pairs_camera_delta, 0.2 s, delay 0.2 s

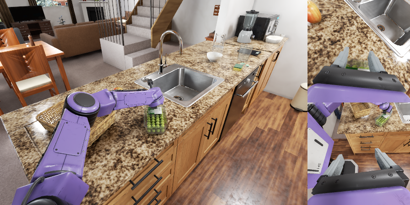R 258 162 235, -62 25 75, 58 -50 64, 94. L -2 -3 943, -2 11 99, 100 -2 2, 59. Camera 1511, 0 -83 -56

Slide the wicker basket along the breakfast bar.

R: position x=+0 y=+0 z=+0 rotation rx=+0.0 ry=+0.1 rz=+0.0 | L: position x=-8 y=+9 z=-9 rotation rx=-2.2 ry=-2.2 rz=-1.3
